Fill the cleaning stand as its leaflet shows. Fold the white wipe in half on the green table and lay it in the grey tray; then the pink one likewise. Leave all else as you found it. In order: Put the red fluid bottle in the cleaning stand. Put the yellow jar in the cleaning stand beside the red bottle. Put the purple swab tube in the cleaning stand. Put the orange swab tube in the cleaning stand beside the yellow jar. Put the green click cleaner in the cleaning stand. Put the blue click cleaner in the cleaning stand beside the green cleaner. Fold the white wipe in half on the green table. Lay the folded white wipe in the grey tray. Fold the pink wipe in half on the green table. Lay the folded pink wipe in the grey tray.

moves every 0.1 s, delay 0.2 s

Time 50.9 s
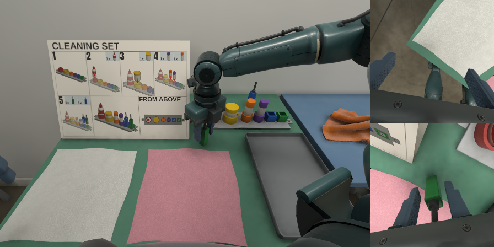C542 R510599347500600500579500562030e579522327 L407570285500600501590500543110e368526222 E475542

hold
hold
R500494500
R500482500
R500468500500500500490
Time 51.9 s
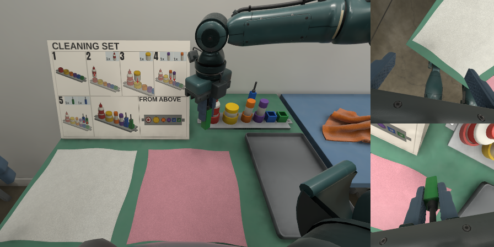C542 R512575347500600501578500563019e582514322 L407570285500600501590500543110e368526222 E475542

R545490516500484497500
R549498518501482496500
R549500518501482496500e525513485
R549501518501482496500e523513485
R549501518501482496500e521513485
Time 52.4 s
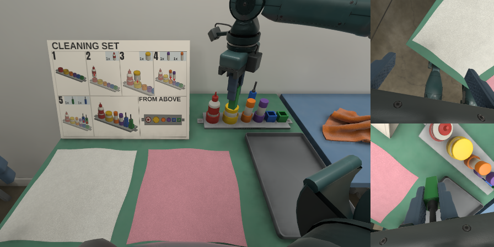C542 R535568356505600503556495583019e595519315 L407570285500600501590500543110e368526222 E475542

R549501518501482496500
R549500518501482496500
R549500518501482496500
R548501518501482496500
R547502518501482496500
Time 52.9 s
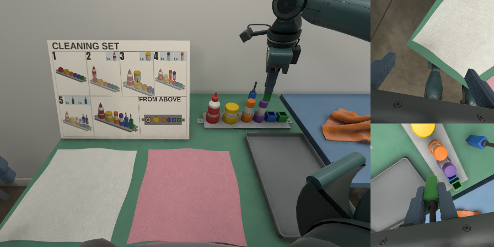C542 R565569367510599508521490597019e606527307 L407570285500600501590500543110e368526222 E475542

R540509515501485497500
R528520510501489498500
R516527506501494498500
R506528503500498499500
R500526501500499500500
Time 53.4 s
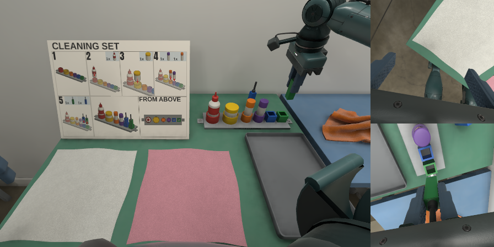C542 R581576372512599512501488599019e611534302 L407570285500600501590500543110e368526222 E475542

R500523500
R500516500
R499507500
hold
hold
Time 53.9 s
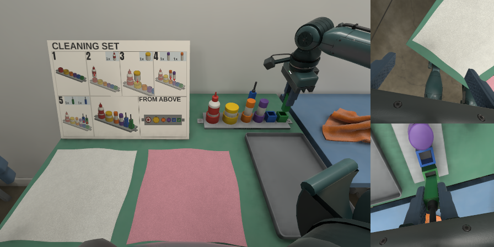C542 R581587373512599512500488599019e611536301 L407570285500600501590500543110e368526222 E475542

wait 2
R501504501500500499500
R502508502
R501508502501499499500
R500505501
R498503498500500500500
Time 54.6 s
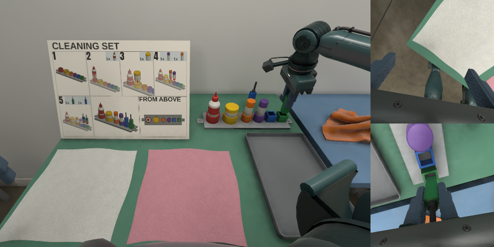C542 R581589373513598513499487599019e611536302 L407570285500600501590500543110e368526222 E475542

R496502496
R498504497
R500506500
hold
hold
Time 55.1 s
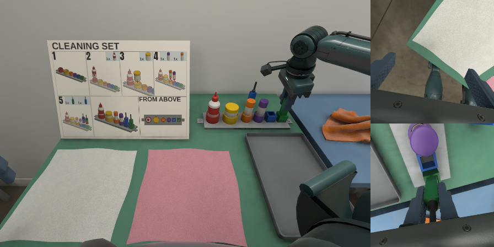C542 R581592373513598513500487599019e611537301 L407570285500600501590500543110e368526222 E475542

R499500499
hold
R499501499499500501500
R500504501496500504500
R502507502493500507500
R502508502492500508500
R502508502493500507500
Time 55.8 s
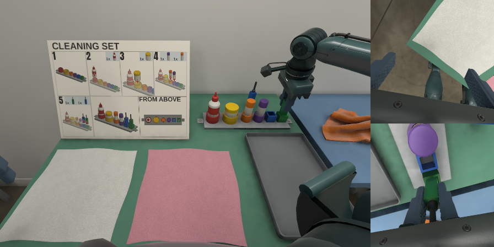C542 R581593373510599509500491600019e610536303 L407570285500600501590500543110e368526222 E475542

R501508501496500504500
R501508501498500502500
hold
hold
R500500500
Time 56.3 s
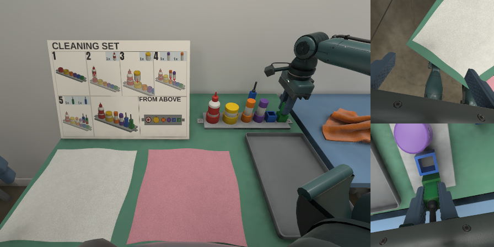C542 R582597374501600500500500600019e609536305 L407570285500600501590500543110e368526222 E475542

hold
R500500500500500500523
hold
hold
hold
hold
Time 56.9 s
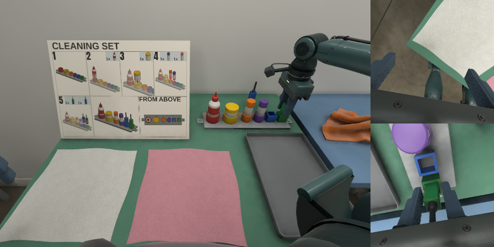C542 R582597374501600500500500600042e609536305 L407570285500600501590500543110e368526222 E475542

hold
R500498500
R500488500
R500476500
R500462500
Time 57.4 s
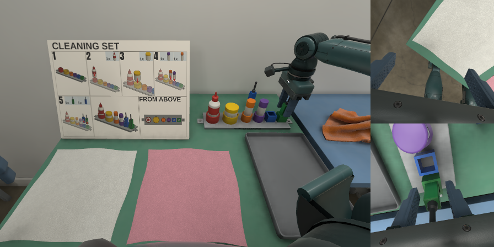C542 R582595374501600500500500600042e609535304 L407570285500600501590500543110e368526222 E475542

R499454502
R490458511500498500500
R480469521500494500500
R471482531499491500500
R466493537499490500500
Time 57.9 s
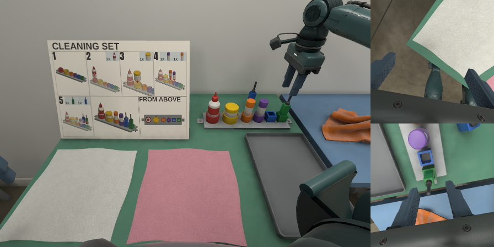C542 R578574379500600501496499600042e604530309 L407570285500600501590500543110e368526222 E475542

R465502538500490500500
R469507533501491500500e460492527
R479512522501494501500
R491515511500497500500
R498512504500499500500
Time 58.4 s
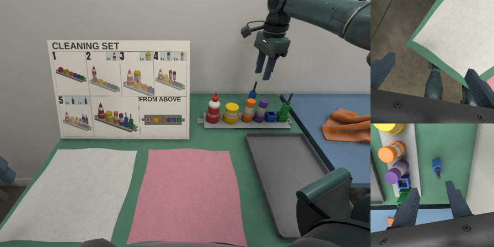C542 R561575396500600500479500598042e584524325 L407570285500600501590500543110e368526222 E475542

hold
hold
hold
R501509500
R501519499500501500500
